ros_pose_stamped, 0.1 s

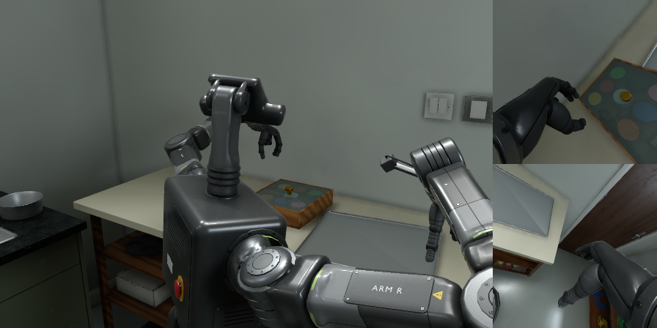R 415 -185 231, 0 0 -100, 94 34 0, 96, tips 15 -12 123, 21 106 124, 4 106 125, -13 107 122, -28 104 102. L 428 690 188, 0 -1 -100, -96 -28 0, 46, tips 15 -16 125, 23 -77 126, 6 -78 126, -10 -40 66, -21 -39 60. Base. Camera -221 -781 646, 34 89 -29, 93 -36 -1
right_pose: {position: {x: 0.4154, y: -0.1852, z: 0.2313}, orientation: {x: 0.573, y: 0.819, z: 0.001, w: 0.001}}
right_gripper: {position: 0.0960}
right_thumb: {thumb_x: 0.0149, thumb_y: -0.0121, thumb_z: 0.1231}
right_index: {index_x: 0.0211, index_y: 0.1057, index_z: 0.1242}
right_middle: {middle_x: 0.0039, middle_y: 0.1063, middle_z: 0.1253}
right_ring: {ring_x: -0.0125, ring_y: 0.1067, ring_z: 0.1216}
right_little: {little_x: -0.0282, little_y: 0.1044, little_z: 0.1022}
left_pose: {position: {x: 0.4284, y: 0.6901, z: 0.1882}, orientation: {x: 0.800, y: -0.600, z: 0.004, w: 0.005}}
left_gripper: {position: 0.0464}
left_thumb: {thumb_x: 0.0149, thumb_y: -0.0161, thumb_z: 0.1247}
left_index: {index_x: 0.0234, index_y: -0.0772, index_z: 0.1257}
left_middle: {middle_x: 0.0058, middle_y: -0.0777, middle_z: 0.1257}
left_ring: {ring_x: -0.0096, ring_y: -0.0405, ring_z: 0.0660}
left_little: {little_x: -0.0209, little_y: -0.0387, little_z: 0.0598}
base: {forward: 0.0000, left: 0.0000, turn_left: 0.000}

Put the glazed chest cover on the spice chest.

right_pose: {position: {x: 0.4157, y: -0.1856, z: 0.2312}, orientation: {x: 0.573, y: 0.819, z: 0.001, w: 0.001}}
left_pose: {position: {x: 0.4271, y: 0.6961, z: 0.1912}, orientation: {x: 0.804, y: -0.594, z: 0.000, w: 0.000}}
left_thumb: {thumb_x: 0.0149, thumb_y: -0.0159, thumb_z: 0.1242}
left_index: {index_x: 0.0233, index_y: -0.0771, index_z: 0.1258}
left_middle: {middle_x: 0.0058, middle_y: -0.0783, middle_z: 0.1253}
left_ring: {ring_x: -0.0096, ring_y: -0.0404, ring_z: 0.0654}
left_little: {little_x: -0.0206, little_y: -0.0386, little_z: 0.0598}
base: {forward: -0.0002, left: 0.0000, turn_left: 0.000}
